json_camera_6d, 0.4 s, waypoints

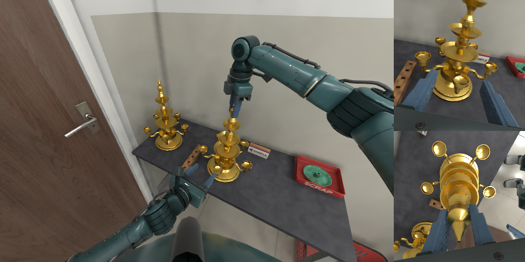R 137 -73 554, 0 76 65, 14 64 -75, 28. L 25 145 524, 54 -30 79, 83 36 -43, 62. Base. Camera 662, 0 -76 -65
{"right": {"position": [0.137, -0.073, 0.554], "rotation": [0.990, -0.092, 0.105, 0.140, 0.644, -0.752], "gripper": 0.028}, "left": {"position": [0.025, 0.145, 0.524], "rotation": [0.157, -0.881, -0.447, 0.827, 0.365, -0.428], "gripper": 0.062}, "base": [0.000, 0.000, 0.000]}

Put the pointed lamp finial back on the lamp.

{"right": {"position": [0.138, -0.073, 0.556], "rotation": [0.837, 0.356, -0.416, -0.547, 0.544, -0.636], "gripper": 0.000}, "left": {"position": [0.025, 0.145, 0.524], "rotation": [0.155, -0.877, -0.455, 0.826, 0.367, -0.428], "gripper": 0.062}, "base": [0.000, 0.000, 0.000]}
